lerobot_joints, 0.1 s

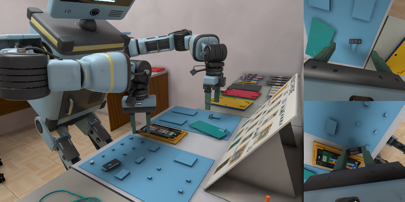R joints 123 27 -97 111 87 -84 -42, 451 -76 792, -1 0 -100, -81 -58 1, 39. L joints 132 36 -106 83 -82 80 -135, 598 230 821, 0 0 -100, 0 100 0, 100. Torso joints 310. Base. Camera 855 -558 1098, -56 77 -31, 82 58 -5
{"right_j1.pos": 122.6, "right_j2.pos": 27.0, "right_j3.pos": -96.6, "right_j4.pos": 110.6, "right_j5.pos": 87.4, "right_j6.pos": -83.6, "right_j7.pos": -41.8, "right_grip.pos": 36, "left_j1.pos": 131.7, "left_j2.pos": 36.2, "left_j3.pos": -105.6, "left_j4.pos": 83.0, "left_j5.pos": -81.7, "left_j6.pos": 80.4, "left_j7.pos": -134.9, "left_grip.pos": 90, "t1.pos": 309.9, "forward.pos": 0.0, "left.pos": 0.0, "turn_left.pos": 0.0}

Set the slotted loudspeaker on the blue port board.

{"right_j1.pos": 122.4, "right_j2.pos": 22.6, "right_j3.pos": -96.7, "right_j4.pos": 109.8, "right_j5.pos": 87.3, "right_j6.pos": -83.7, "right_j7.pos": -55.5, "right_grip.pos": 32, "left_j1.pos": 131.7, "left_j2.pos": 36.2, "left_j3.pos": -105.6, "left_j4.pos": 83.0, "left_j5.pos": -81.7, "left_j6.pos": 80.4, "left_j7.pos": -134.9, "left_grip.pos": 90, "t1.pos": 310.0, "forward.pos": 0.0, "left.pos": 0.0, "turn_left.pos": 0.0}
